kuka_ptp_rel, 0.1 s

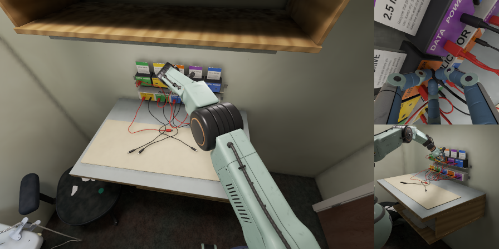R joints -32 63 38 -40 43 -125, 753 362 1026, 69 -4 -73, -73 2 -69, 10, tips 0 -17 146, 11 -1 144, -9 -2 143. Torso joints 306. Base. Head 8 50. Camera 44 221 1555, 64 9 -76, 14 -99 0

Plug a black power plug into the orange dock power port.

PTP_REL {A1 0.01, A2 -0.10, A3 0.19, A4 -0.05, A5 -0.08, A6 0.08}
GRIP(23.7)
